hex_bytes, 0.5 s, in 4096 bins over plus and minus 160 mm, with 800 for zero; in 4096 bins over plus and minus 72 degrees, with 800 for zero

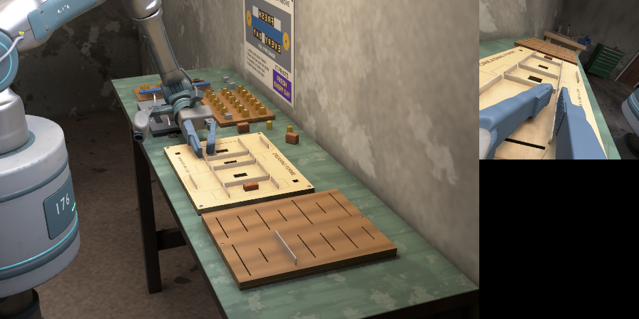R -113 633 1431, 29 29 -91, -95 -3 -31, 13. Base. Camera 651, -1 42 91, 100 3 0

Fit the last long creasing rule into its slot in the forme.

92881D7F2800800800DAF800800800
